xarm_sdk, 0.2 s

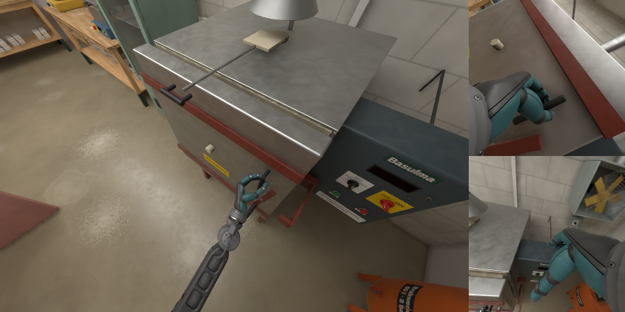R 274 -354 1700, 31 14 -94, 37 -93 -2, 96, tips 15 -12 123, 21 106 124, 4 106 125, -13 107 122. L 424 -163 1197, 23 -95 21, -97 -23 0, 15, tips 15 -32 124, 21 -61 125, 4 -62 125, -13 -63 122. Base. Camera 228 -15 1721, 52 -11 -85, -21 -98 0
right.set_servo_cartesian([274.2, -354.0, 1699.6, -179.0, -20.1, 21.7])
right.set_gripper_position(850)
right.move_thumb(14.9, -12.0, 123.1)
right.move_index(21.1, 105.6, 124.2)
right.move_middle(3.9, 106.3, 125.3)
right.move_ring(-12.6, 106.7, 121.6)
left.set_servo_cartesian([424.4, -162.7, 1196.9, -1.1, -77.6, 104.6])
left.set_gripper_position(131)
left.move_thumb(15.4, -31.8, 124.2)
left.move_index(21.1, -60.9, 125.1)
left.move_middle(4.1, -62.3, 125.2)
left.move_ring(-12.8, -62.7, 121.5)
base.move(0.0, 0.0, 0.0)

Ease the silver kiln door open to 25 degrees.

left.set_gripper_position(91)
left.move_thumb(15.4, -35.8, 123.2)
left.move_index(21.1, -59.6, 125.0)
left.move_middle(4.1, -60.8, 125.8)
left.move_ring(-12.7, -60.0, 121.4)
